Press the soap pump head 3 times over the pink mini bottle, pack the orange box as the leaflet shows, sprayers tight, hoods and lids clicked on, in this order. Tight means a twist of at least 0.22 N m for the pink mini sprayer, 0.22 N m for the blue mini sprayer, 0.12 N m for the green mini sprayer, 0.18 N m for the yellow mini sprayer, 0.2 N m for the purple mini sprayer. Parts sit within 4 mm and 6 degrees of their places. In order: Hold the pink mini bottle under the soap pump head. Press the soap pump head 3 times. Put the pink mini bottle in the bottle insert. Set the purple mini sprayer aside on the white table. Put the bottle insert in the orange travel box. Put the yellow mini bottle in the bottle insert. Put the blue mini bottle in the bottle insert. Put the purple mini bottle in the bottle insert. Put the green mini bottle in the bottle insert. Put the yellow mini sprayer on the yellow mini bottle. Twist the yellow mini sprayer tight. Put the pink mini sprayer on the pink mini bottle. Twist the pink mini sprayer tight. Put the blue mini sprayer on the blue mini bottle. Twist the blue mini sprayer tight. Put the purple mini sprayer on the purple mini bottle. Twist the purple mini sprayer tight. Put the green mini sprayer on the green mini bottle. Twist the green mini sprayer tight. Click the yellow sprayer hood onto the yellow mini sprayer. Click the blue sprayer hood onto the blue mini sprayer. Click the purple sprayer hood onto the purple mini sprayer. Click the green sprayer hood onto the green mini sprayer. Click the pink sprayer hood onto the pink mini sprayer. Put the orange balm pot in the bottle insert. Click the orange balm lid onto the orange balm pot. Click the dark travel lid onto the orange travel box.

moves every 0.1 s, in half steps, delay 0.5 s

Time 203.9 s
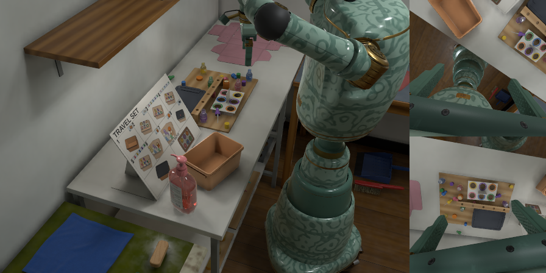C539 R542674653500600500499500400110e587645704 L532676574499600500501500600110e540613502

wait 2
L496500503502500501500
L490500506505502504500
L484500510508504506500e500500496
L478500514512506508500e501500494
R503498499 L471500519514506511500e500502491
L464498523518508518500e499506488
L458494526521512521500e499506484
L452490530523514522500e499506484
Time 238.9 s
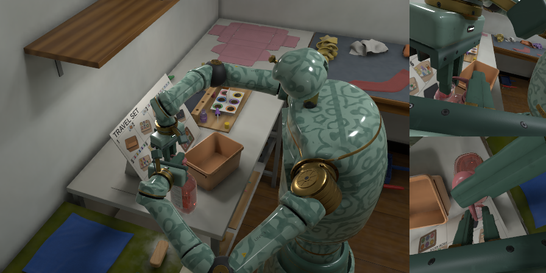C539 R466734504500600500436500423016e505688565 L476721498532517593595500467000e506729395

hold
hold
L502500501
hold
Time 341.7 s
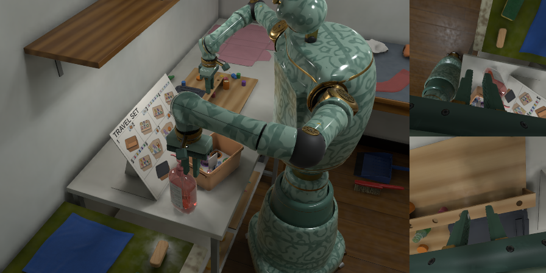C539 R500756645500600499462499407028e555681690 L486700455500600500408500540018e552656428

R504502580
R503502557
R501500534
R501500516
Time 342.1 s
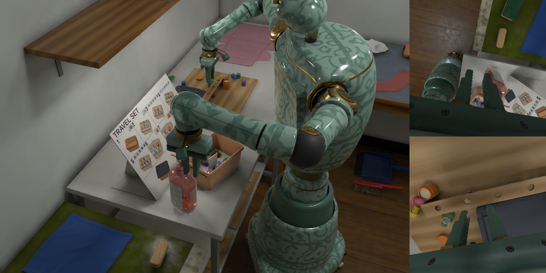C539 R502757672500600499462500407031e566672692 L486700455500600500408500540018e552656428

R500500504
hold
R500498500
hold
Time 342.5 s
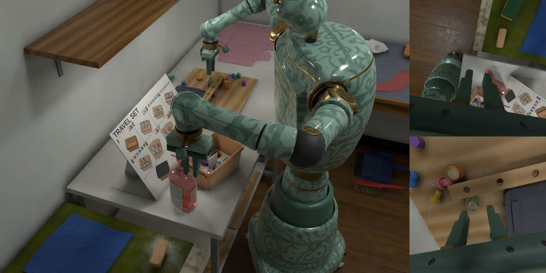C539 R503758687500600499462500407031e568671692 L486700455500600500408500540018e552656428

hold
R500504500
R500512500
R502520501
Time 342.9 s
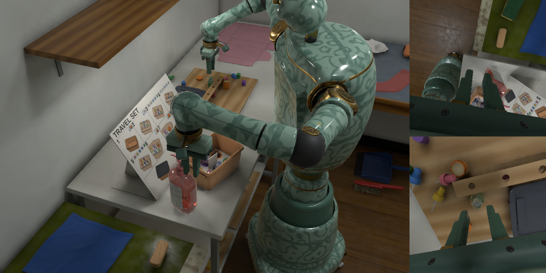C539 R502758689500600500462500407031e568671692 L486700455500600500408500540018e552656428

R501528503
R501532503
R502532501
R500526500
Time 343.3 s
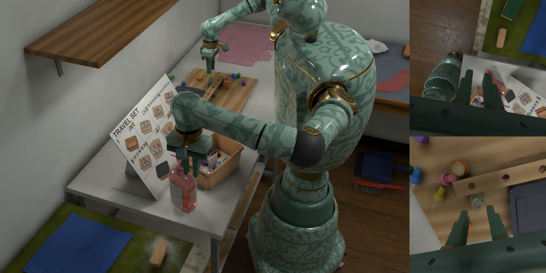C539 R502758689500600500462500407031e567671692 L486700455500600500408500540018e552656428

R500520500
R503514499
R503508499
R500502500
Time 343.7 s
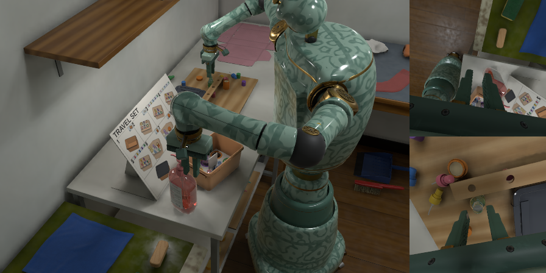C539 R503764689500600500462500407031e566673692 L486700455500600500408500540018e552656428

hold
hold
R500498500500502500469
hold
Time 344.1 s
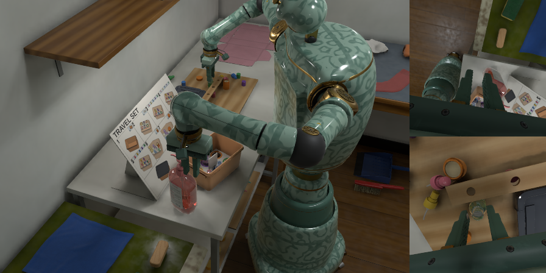C539 R503769689500600500462500407031e564675692 L486700455500600500408500540018e552656428

hold
hold
hold
hold
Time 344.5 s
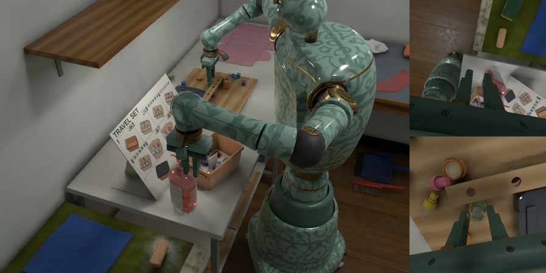C539 R503769689500600500462500407031e564675692 L486700455500600500408500540018e552656428

R502490501
R502476501
R501456498500498500500
R501438498
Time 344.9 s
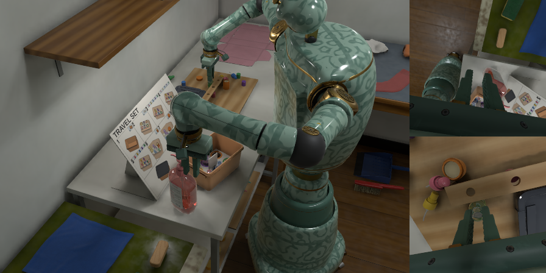C539 R502769689500600500462500408016e564675692 L486700455500600500408500540018e552656428

R499426497500498500500
R498422490500496500500e524486501
R493432472498494499500
R487448454498494499500
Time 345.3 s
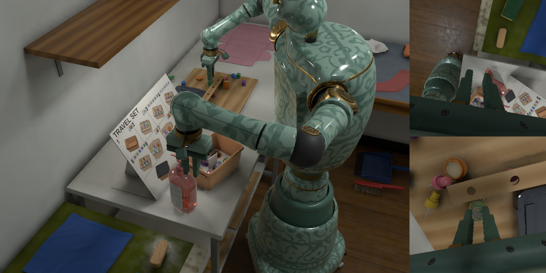C539 R503766689500600500462500408016e566673692 L486700455500600500408500540018e552656428

R479470430501494498500
R474486412500494500500
R472494402500492500500
R472496397498492499500
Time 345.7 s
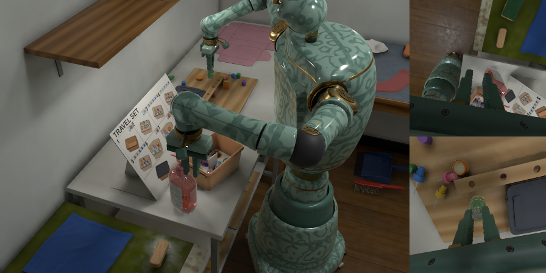C539 R502750687500600500464500407016e570669692 L486700455500600500408500540018e552656428

R470498397498494499500
R470498397500494500500
R477496397500492500500
R485496397500492500500
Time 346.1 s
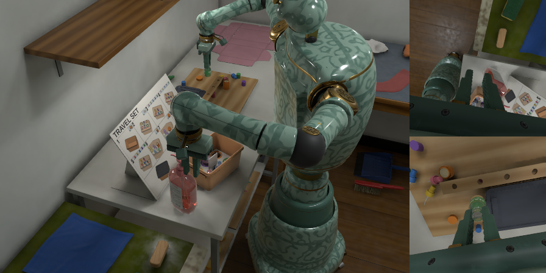C539 R498744674500600500468500405016e566671692 L486700455500600500408500540018e552656428

R501496398499494502500
R514498398497492501500e445524471
R528498398498492499500
R534498399500494500500
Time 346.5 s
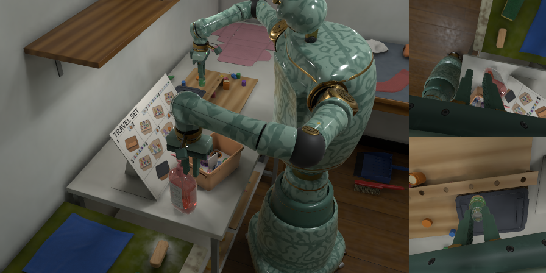C539 R490743648500600500474500404016e548684688 L486700455500600500408500540018e552656428

R536498398500494500500
R536498399499492497500
R536498399498492499500
R537498400498492499500
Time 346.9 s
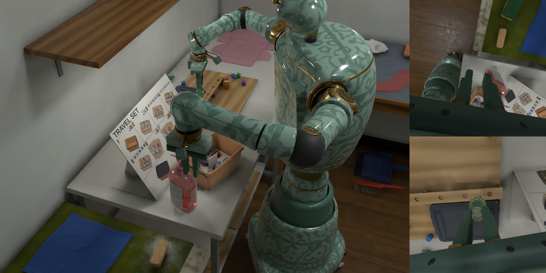C539 R490743629500600500478500402016e539689683 L486700455500600500408500540018e552656428

R538498399498494499500
R536498398498494499500e436512411
R536498399498492499500e443510403
R536498399500492500500e448504397
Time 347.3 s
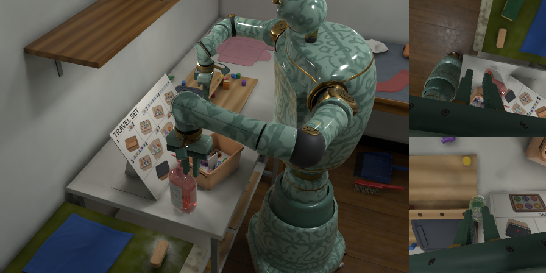C539 R497742606500600500483500401016e525694673 L486700455500600500408500540018e552656428

R536496398500494500500e455498391
R536496399498494499500e467500395
R532498411498494499500e478502405
R526498424497494501500e487502418
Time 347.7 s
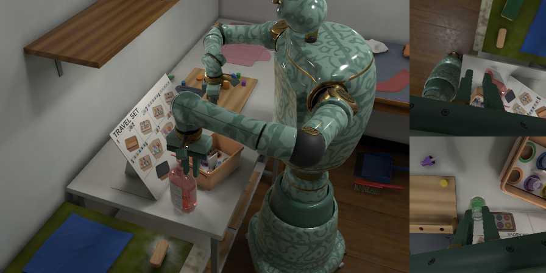C539 R505742584500600500488500401016e510696656 L486700455500600500408500540018e552656428

R520498445
R512498466498498499500
R505498485
hold
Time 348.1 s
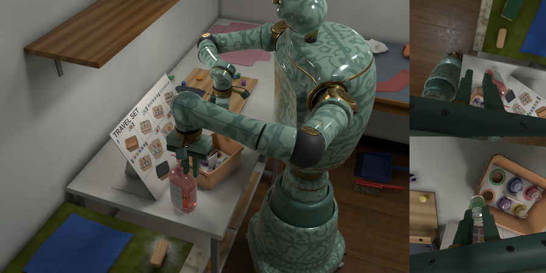C539 R513742559500600501495501400016e498696627 L486700455500600500408500540018e552656428

hold
hold
R501508498
R501518498
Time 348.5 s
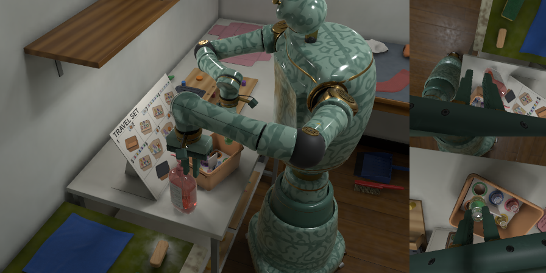C539 R517741548500600500497500400016e497696617 L486700455500600500408500540018e552656428

R503532499
R502546501e513544504
R502560501499500502500e520558505
R500566500e523558507
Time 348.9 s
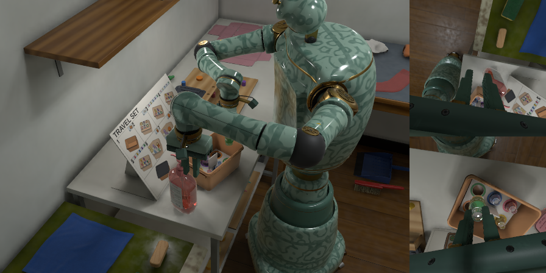C539 R517742548500600500497500400016e497696617 L486700455500600500408500540018e552656428

R500560500e523550507
R502552501e522544506
R502544501e518536504
R502536501e516528503
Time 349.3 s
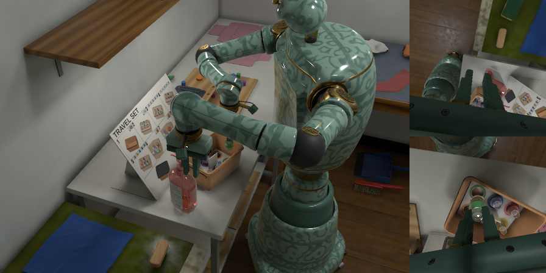C539 R517748548500600500497500400016e499702618 L486700455500600500408500540018e552656428

R500528500e514522503
R502524501
R502516501
R500510500
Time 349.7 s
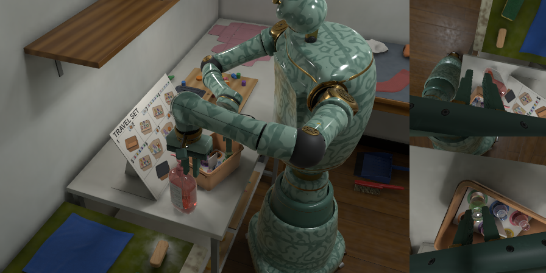C539 R517763548500600500497500400016e505715619 L486700455500600500408500540018e552656428

hold
hold
hold
hold
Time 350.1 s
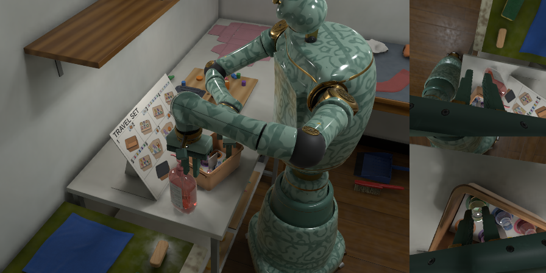C539 R517769548499600500498500400016e507718620 L486700455500600500408500540018e552656428

hold
hold
hold
R501500498500500500515
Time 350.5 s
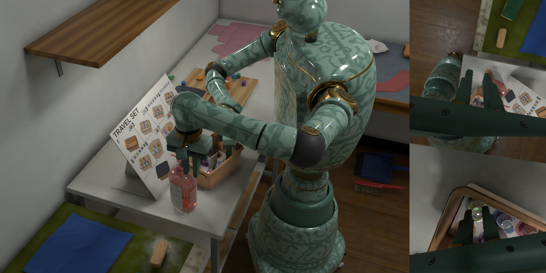C539 R517770548499600500497500400016e508719620 L486700455500600500408500540018e552656428

R501500498500500500509
R502500501
hold
hold
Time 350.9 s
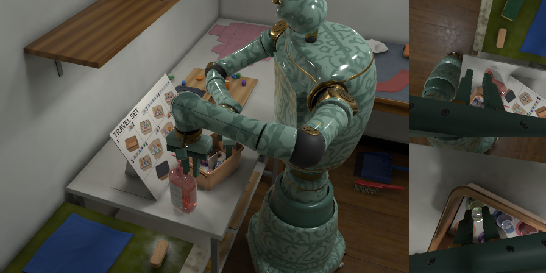C539 R517770548499600500497500400016e508719620 L486700455500600500408500540018e552656428

R500492500
R500480500
R500462500
R502446501500502500500
